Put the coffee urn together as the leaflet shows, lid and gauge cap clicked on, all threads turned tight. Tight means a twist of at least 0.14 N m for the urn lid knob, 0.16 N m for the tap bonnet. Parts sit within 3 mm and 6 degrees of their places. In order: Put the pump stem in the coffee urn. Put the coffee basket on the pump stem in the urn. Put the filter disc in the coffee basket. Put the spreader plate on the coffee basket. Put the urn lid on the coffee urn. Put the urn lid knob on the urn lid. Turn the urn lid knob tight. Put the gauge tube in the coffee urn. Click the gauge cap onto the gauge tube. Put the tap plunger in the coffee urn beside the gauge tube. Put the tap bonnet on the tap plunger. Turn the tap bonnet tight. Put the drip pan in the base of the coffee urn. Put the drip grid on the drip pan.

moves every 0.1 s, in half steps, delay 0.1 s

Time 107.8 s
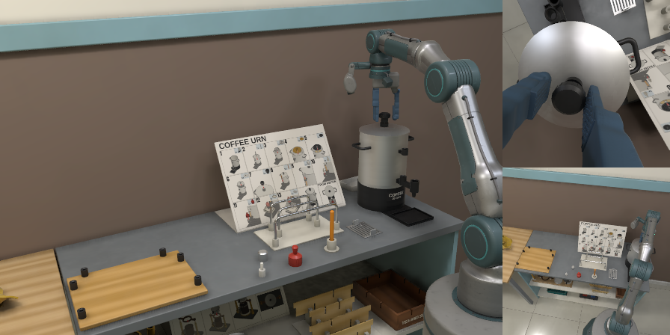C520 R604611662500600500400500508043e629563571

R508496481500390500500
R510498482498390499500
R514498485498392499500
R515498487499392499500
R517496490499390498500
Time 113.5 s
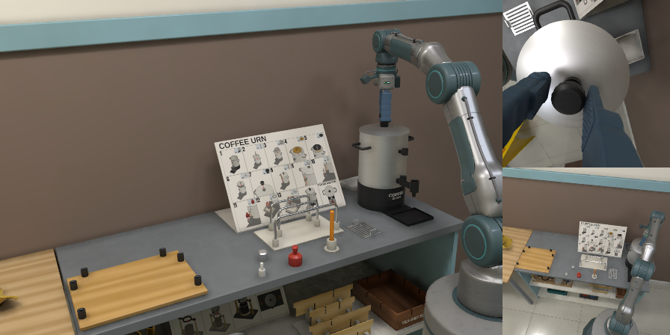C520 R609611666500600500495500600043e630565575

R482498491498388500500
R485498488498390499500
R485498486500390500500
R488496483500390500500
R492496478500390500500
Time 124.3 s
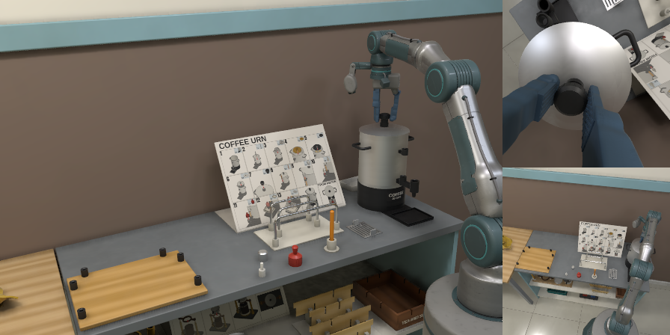C520 R605612663500600500414500551033e629563573

R511498507502602499500
R514498506501602499500
R515498504501602498500
R516498499503602499500
R517498498502602499500
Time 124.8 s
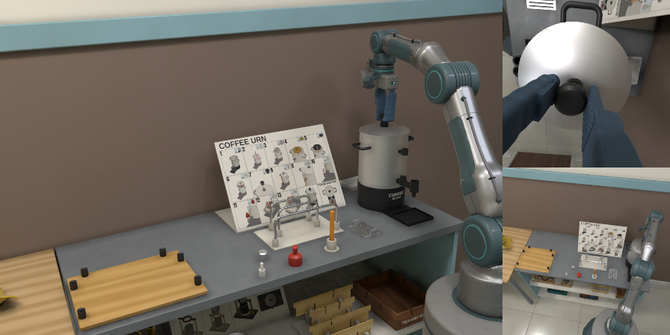C520 R608612665499600499484500599033e630565575

R516498493502602498500
R515498492502600498500
R513498489501584497500
R510498490502566499500
R507498492502538499500
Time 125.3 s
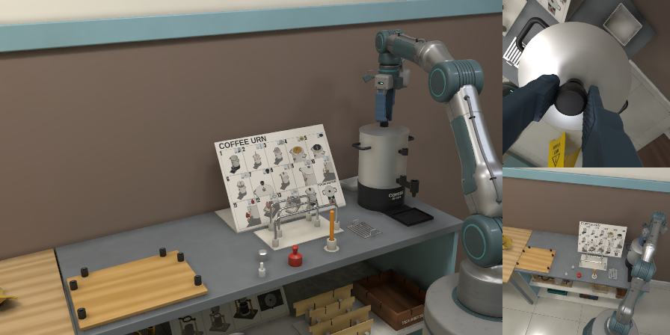C520 R612612665499600500565501576034e632563573

hold
hold
hold
R500496497499502501512
hold
hold
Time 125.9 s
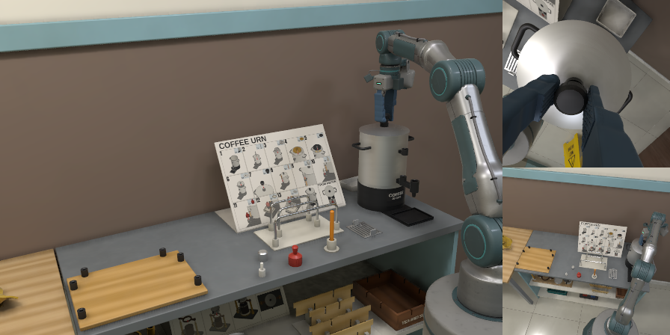C520 R612612664500600500572500569035e632563572

hold
R500490497
R501476499
R500462494500496500500
R492452485499488499500
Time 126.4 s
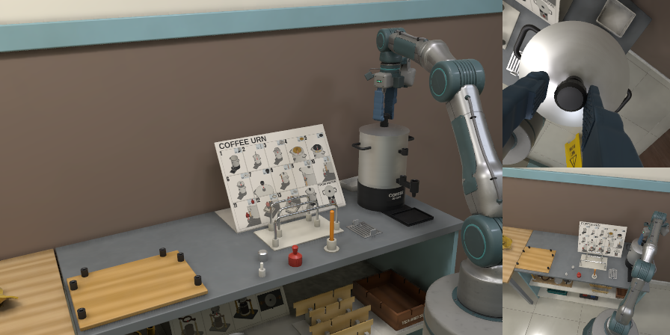C520 R613608664500600500573500569046e632563573

R479456467500472497500
R466470443499454496500
R458482431497442497500
R456486428498438497500
R456486428498438496500
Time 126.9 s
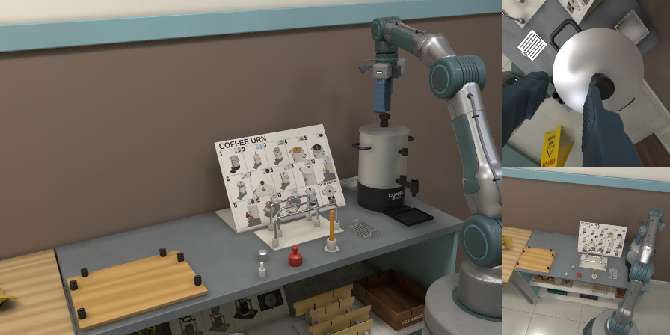C520 R605601652502600499542499591046e630557562

R456486429499438496500
R457488431497438497500
R458494431497438496500
R460500433500438496500
R462506434500438496500
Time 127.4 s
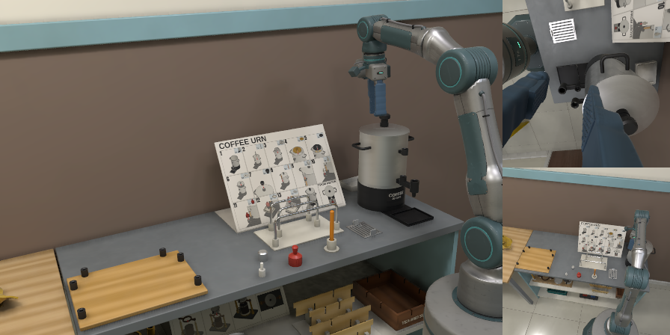C520 R593599634507600501484500599046e629552547

R462512439500440498500
R462518440499440497500
R462522440499438497500
R464528441502438497500
R466532444504438498500
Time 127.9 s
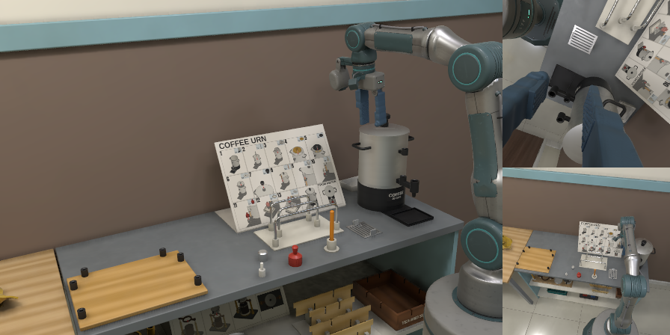C520 R583604617508599507431500573046e632548534

R467538446501438499500
R466542448502438499500
R467548450502440499500
R467550449503440501500
R468552449502438501500
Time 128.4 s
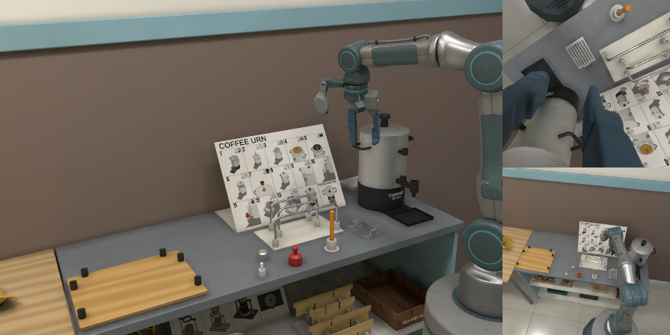C520 R573616603504599514403501523046e637547525

R469554449502438502500
R469554450502438500500
R469554450502438502500
R467554449502438502500
R468554450501440503500
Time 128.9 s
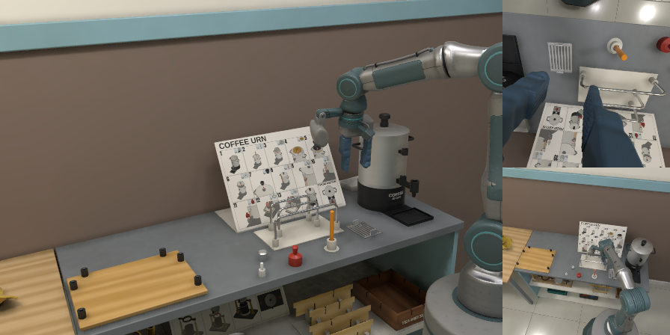C520 R564632590494598516407501464046e640547521

R469554451503440503500
R474548454502446504500
R479538461500456503500
R485526472500468503500
R489518483500478503500
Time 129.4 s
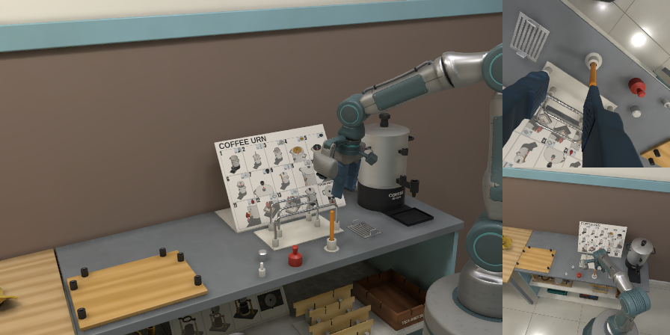C520 R557645578485598514435501424046e640547521

R495508488498488501500
hold
R502498499500500500500
hold
R502498499
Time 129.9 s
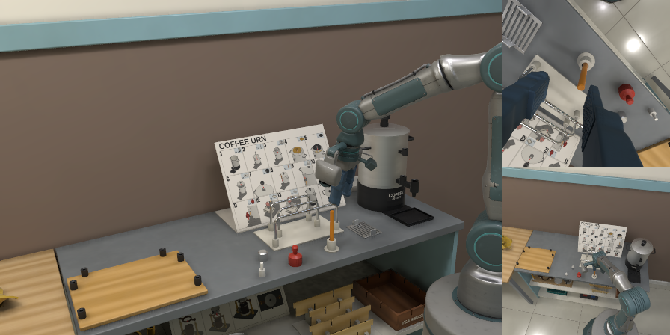C520 R555647576484598512441500419046e639547521

R500506500500500500490
R494522502
R491536504
R490542507501500502500
R494540505
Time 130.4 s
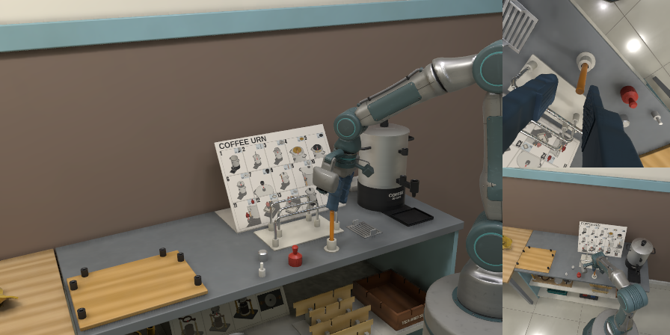C520 R553654578484598512441500419036e634547524

R497530502
R498518501
R500506500
hold
hold
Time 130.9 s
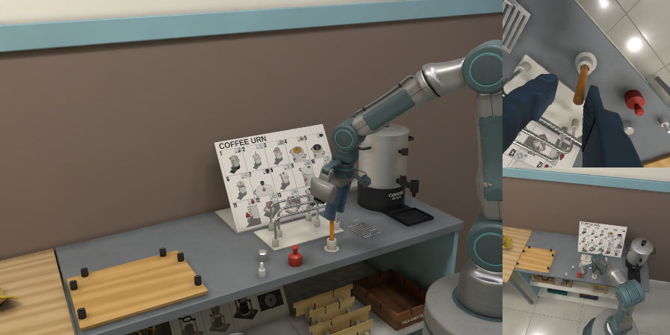C520 R552659578483598513441500419036e632547526

hold
hold
R504498499
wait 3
R504498499500500500464
R506498501
hold
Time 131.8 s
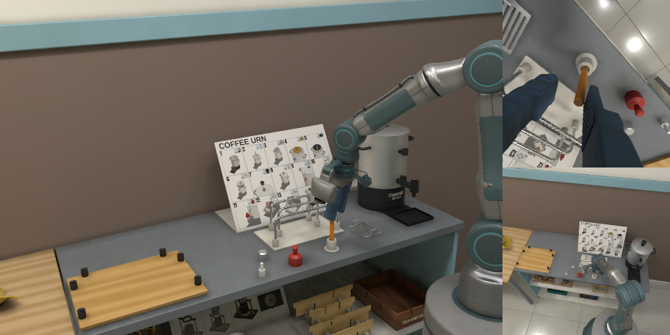C520 R553659578483598513441500419021e632547526

hold
hold
hold
hold
R503482500
R503464500
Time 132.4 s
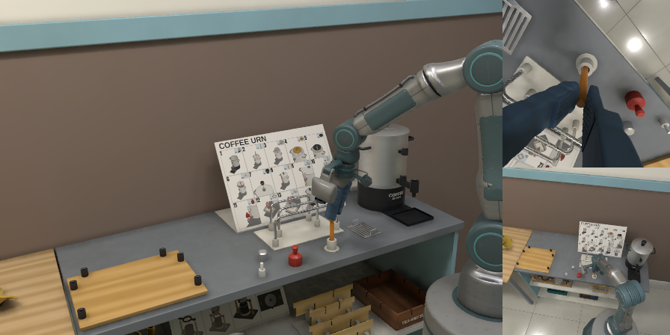C520 R553659578483598513441500419010e632547526

R504452499
R507446502
R521444515500504500500
R536442528500508500500
R552440543500512500500
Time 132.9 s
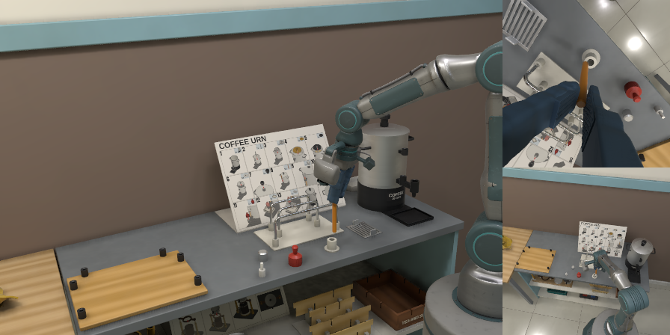C520 R556646581483598513439500420010e638547522

R563436552500514500500
R568434555499516498500
R568434557500518497500
R568436559501516499500
R569436558501516499500
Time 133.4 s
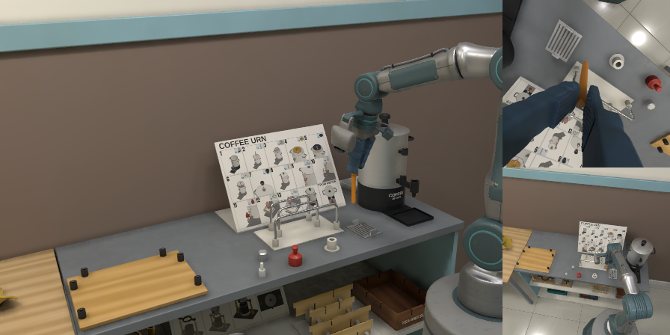C520 R574627597484598514428499430010e645546517

R571438559501516499500
R570440560501516499500
R572442561500518497500
R572444560500518497500
R573448562500516500500
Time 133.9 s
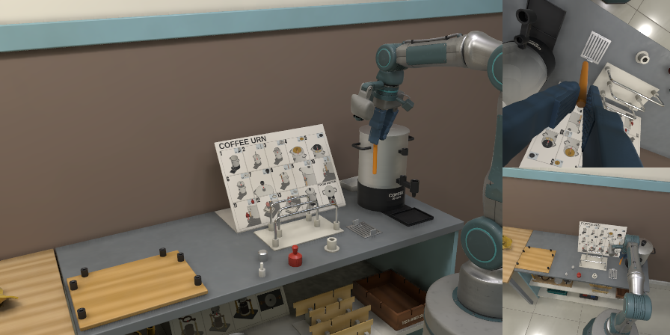C520 R593611614486598516419498442010e643546518

R576450563500516500500
R575452564500516500500
R573454564500516500500
R567458559499516502500
R560464553499514502500
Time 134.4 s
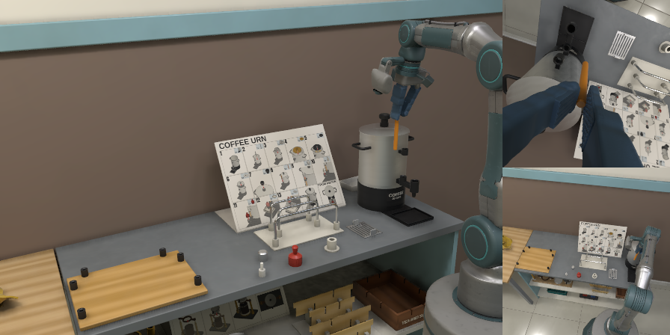C520 R612599631486598516411495454010e641547528

R547482541500510500500
R532502526501506498500
R515516511501504498500
R504520502
R501514498
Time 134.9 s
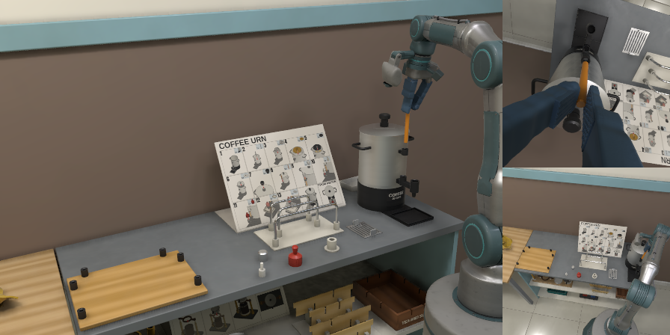C520 R620599638487598517409495460010e641548534

hold
hold
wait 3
R497498497
hold
hold
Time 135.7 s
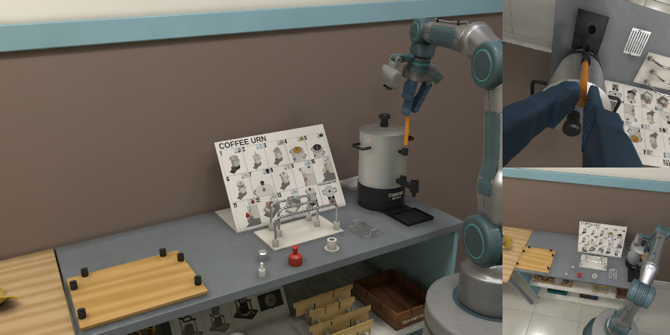C520 R620600637487598517409495459010e641548533

hold
R499504497503500499500
R497512497
R498514495503500499500
R500516496
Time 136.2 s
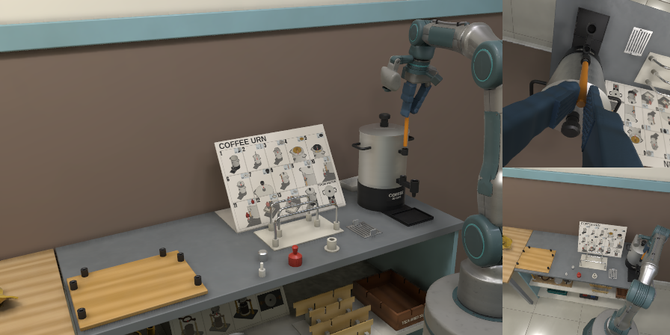C520 R619602637488598518409496459010e641547532

R499524497
R499532497
R499546497
R501556498
R501560498
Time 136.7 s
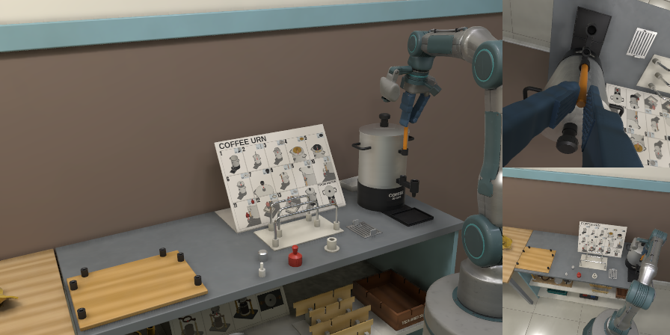C520 R619610637488598518409497459010e641547532

R499560497
R499550497
R499538497
R499526497
R499518497
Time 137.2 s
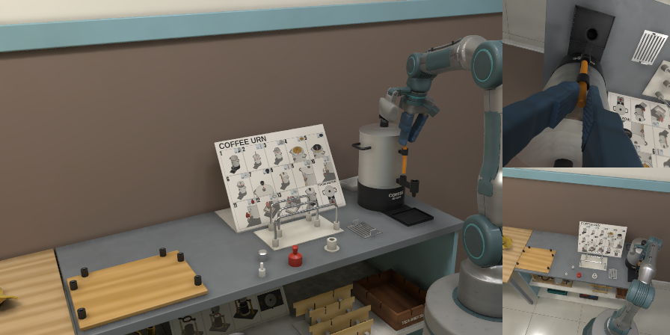C520 R619625637488598518409497460010e641547533

hold
hold
R499498497
hold
R499498497500500500514
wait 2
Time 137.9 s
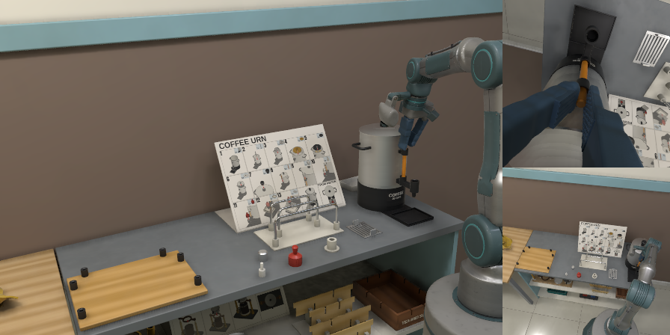C520 R619628637488598519409497460010e641548533

hold
R501496498
R501482494
R497468488500498500500
R487468470504494502500
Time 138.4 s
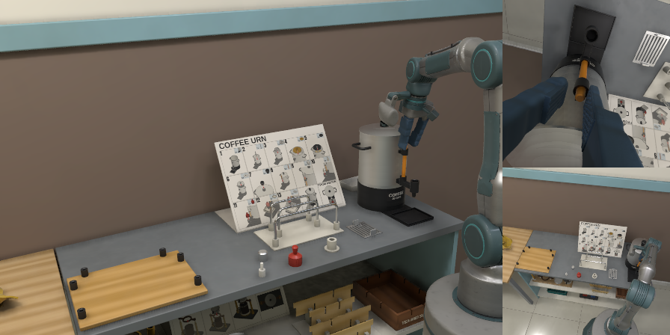C520 R619627637488598518409497460024e641547533

R472474453506488502500
R454484433507482503500
R441492420511478505500
R435498413511476506500
R436496411510476506500
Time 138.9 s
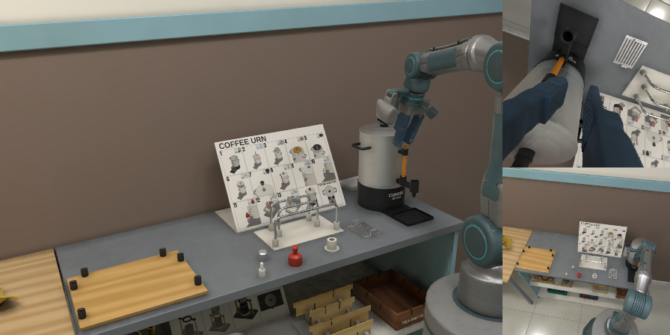C520 R609622623483596523415497448024e643546518

R436498412510476507500
R435498413510476507500
R430500414508476509500
R428502416506476508500
R425508420504476507500
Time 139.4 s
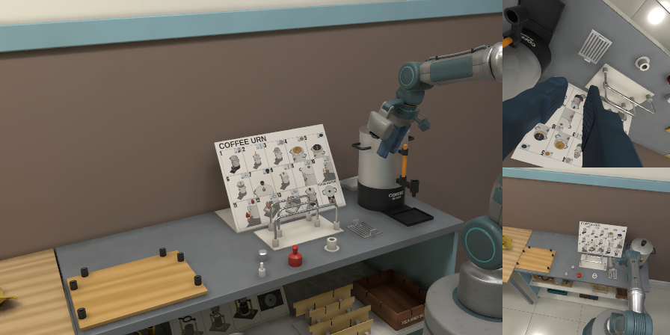C520 R590622598472592528430500429024e656549498

R422516425504476507500
R419524432502478506500
R414530438501478504500
R411538447498480501500
R409544455497482499500
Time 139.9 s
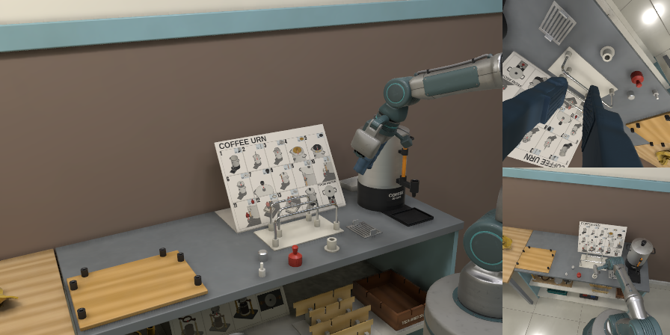C520 R570627581464590525444501417024e661549502

R409550465496484498500
R411554471495486496500
R411558476495488496500
R413560480495488494500
R413560483495488494500
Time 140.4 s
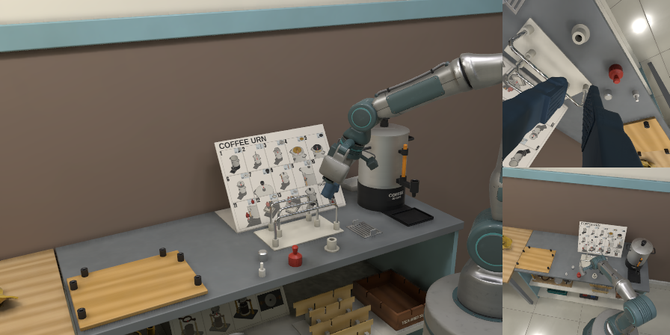C520 R546641571465592518455501410024e646546517

R413560483495490494500
R414560483497490493500
R413560485497490493500
R414560485496490495500
R417558484496490495500
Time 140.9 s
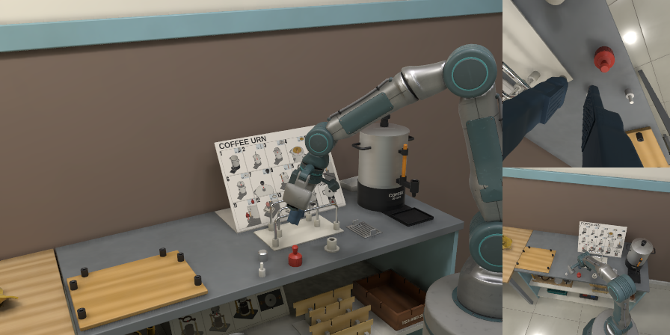C520 R520660566472596511465501406024e613552530

R429550487498490494500
R441542488499492496500
R460528492497496499500
R475516495498498499500
R489506499500498500500
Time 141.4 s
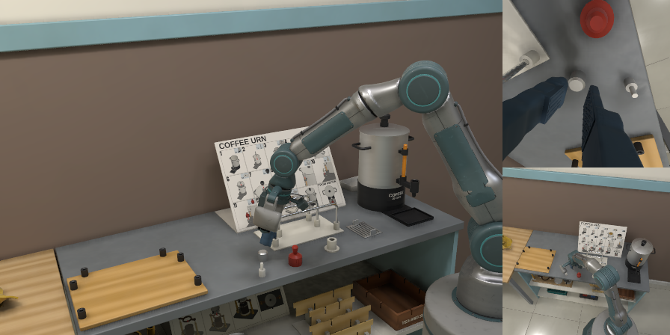C520 R504671563477597507472500404024e596559534

R498500499
hold
hold
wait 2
R502498501
R504496501
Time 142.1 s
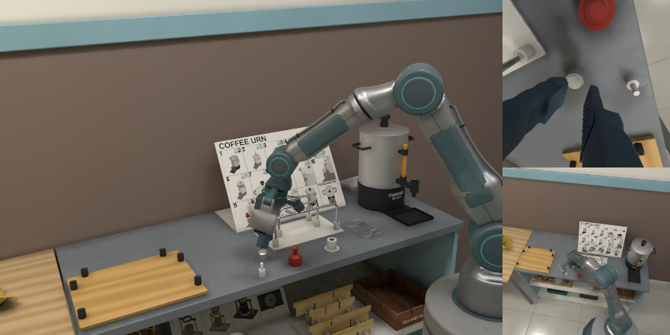C520 R503672563476597507472500404024e596560534

R504496501
hold
hold
R502496499500500500522
hold
hold
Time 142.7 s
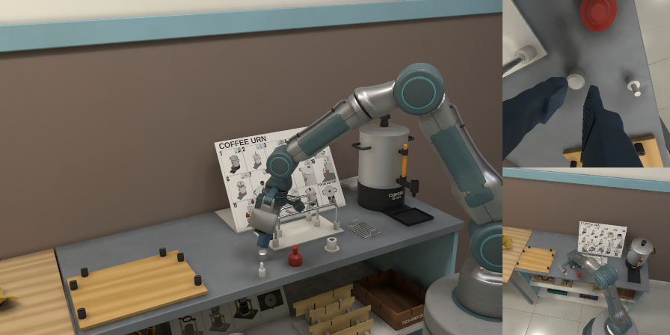C520 R504672564477597507472500404024e596559534

hold
hold
hold
R502500499
R502514499
R501530502
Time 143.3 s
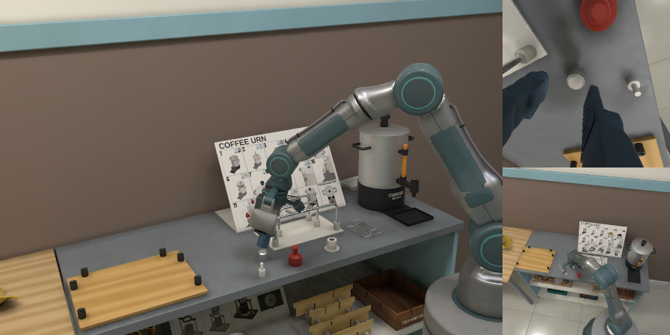C520 R504672564476597507472500404046e596559534

R497540503
R495540504
R496534501
R496526501
R499512498
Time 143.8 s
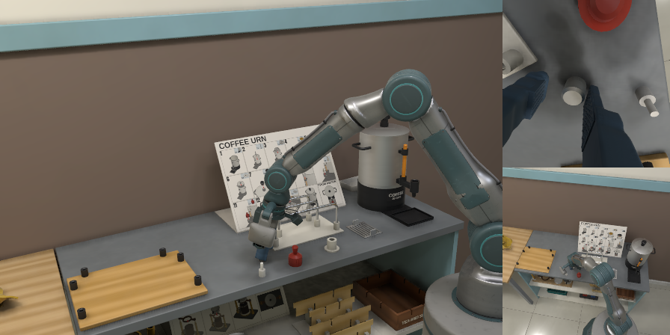C520 R502683565477597507472500404046e589564536

hold
hold
hold
R502498501500500500460
R503498503500500500460
R503498503500500500460
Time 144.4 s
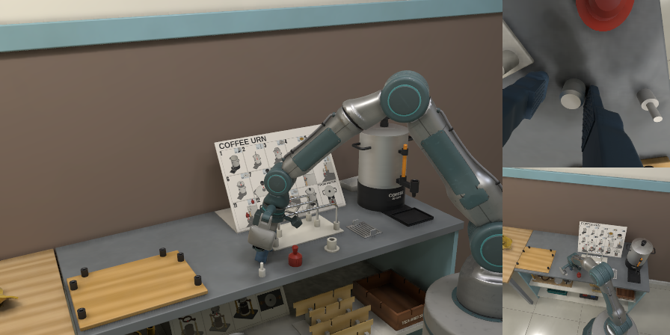C520 R502684564477597507472500404046e589564536

R502496501500500500461
hold
hold
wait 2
R502480499
R506460498
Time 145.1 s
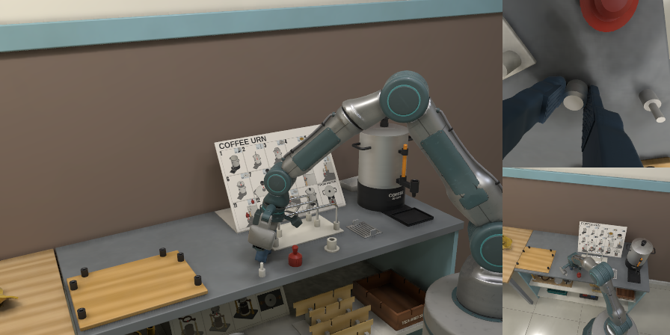C520 R502684565477597507472500404026e589564537

R529444498500502500500
R555438497500504500500
R580440497500506500500
R595448496500508500500
R602454497499508498500
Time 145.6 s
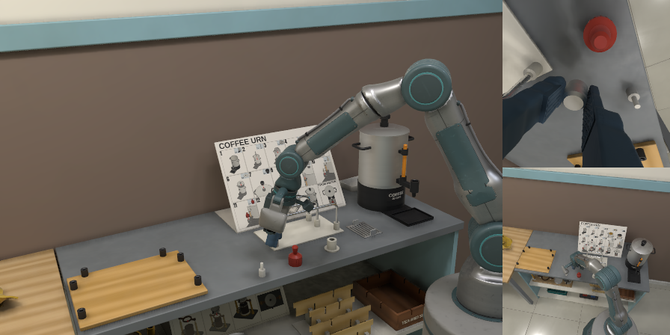C520 R515669565476597508469500405026e608554532

R602454497499508498500
R602454496499510498500
R603454496499510498500
R604454496499508498500
R602454497501508497500
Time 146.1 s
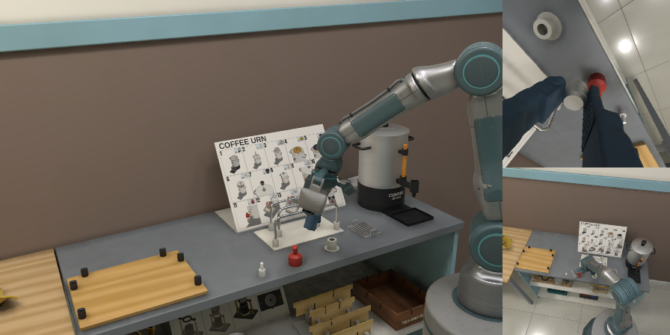C520 R542657564476597509461499408026e635547523

R604454499501510497500
R603454504501510497500
R602452514499512498500
R599452525499514498500
R595454539500518496500
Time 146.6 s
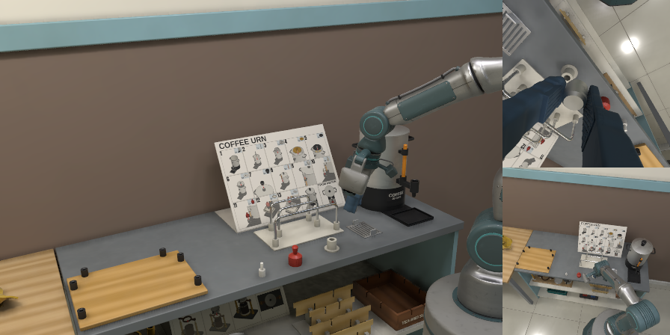C520 R566646565477597511454499411026e655547511

R590456550500520496500
R581456563501520497500
R574458573501522497500
R565462584502524496500
R557466590500524497500
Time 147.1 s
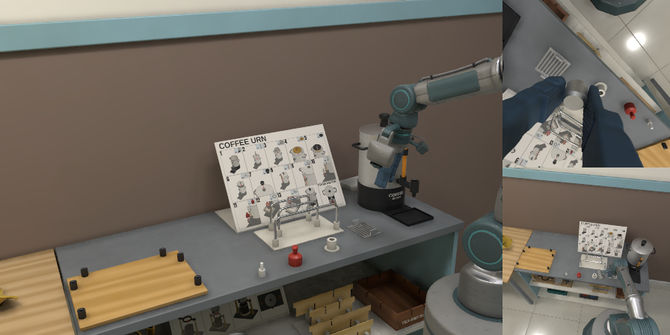C520 R589635579479597514439498421026e659550498

R550468596502524499500
R547468598501524499500
R546468599503524497500
R546468598501526499500
R546468598501526498500
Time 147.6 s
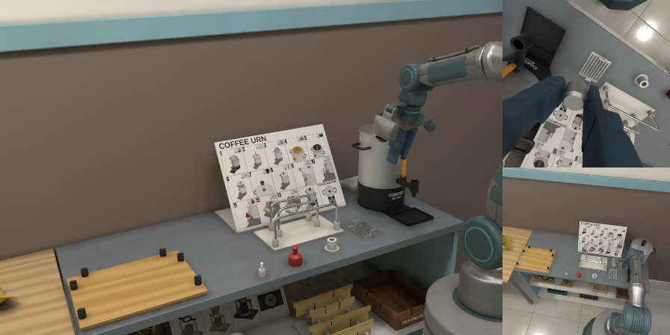C520 R603625607483597518422498437026e646547510

R547468597501524498500
R544470592501522498500
R541472586503522499500
R534484570503518499500
R525496548503512499500
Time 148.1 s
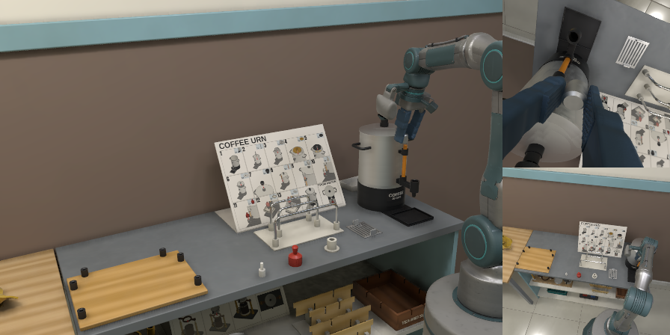C520 R614618630487597520411498454026e642547525

R512510526503506499500
R503518508
R500514500500502500500
hold
hold
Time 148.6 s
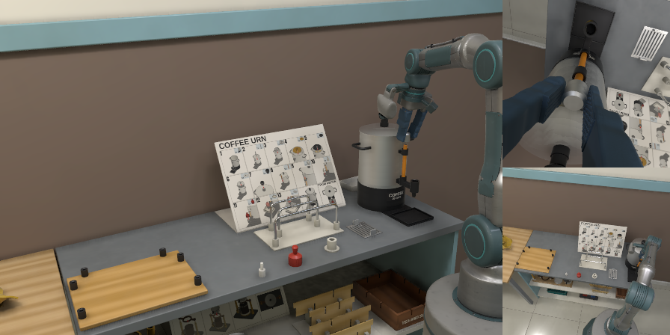C520 R617621637489597522409498460026e641547531

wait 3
R500498496
hold
hold
R499498497
hold
hold
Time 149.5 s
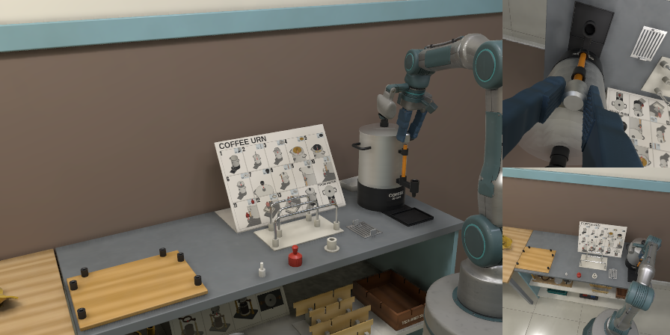C520 R617621637489597521409498460026e641547530

R501504498503500499500
R501510498503500497500
R501514498
R501514498501500498500
R501516498
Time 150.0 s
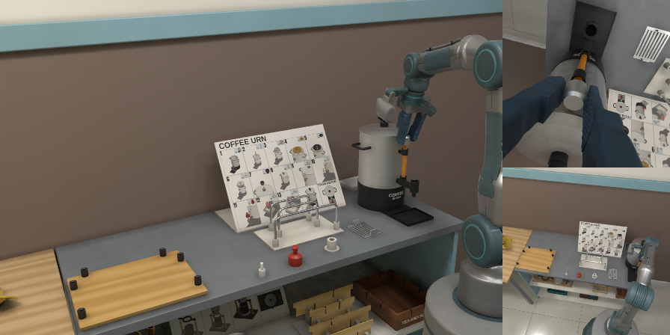C520 R617624637490597523409500460026e641547530

R499518497
R501522498
R501524498
R500520496
R499514497
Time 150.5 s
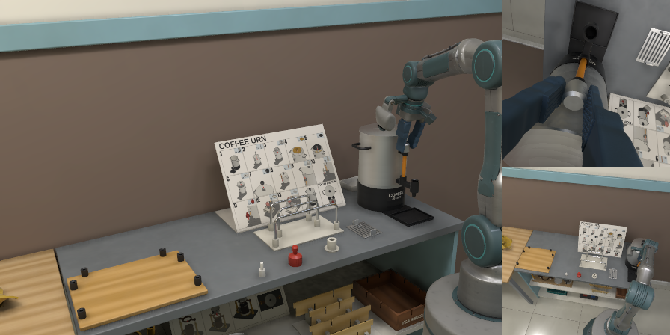C520 R617629637490597523409501460026e641547531

R499514497
hold
R499508497
R499502497
R499496497
R499492497
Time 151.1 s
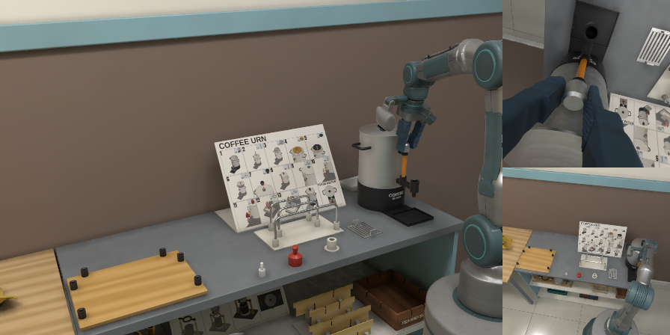C520 R617629637490597523408501460026e641547531

R499490497
hold
hold
R499490497502500501513
hold
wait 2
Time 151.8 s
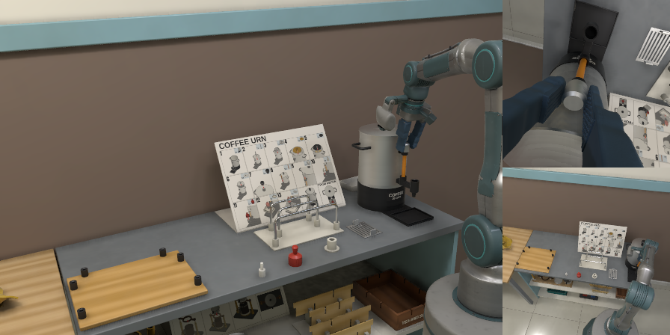C520 R617629637490597523408500460027e641547531

hold
hold
R500496496
R499486493
R496472485500498500500
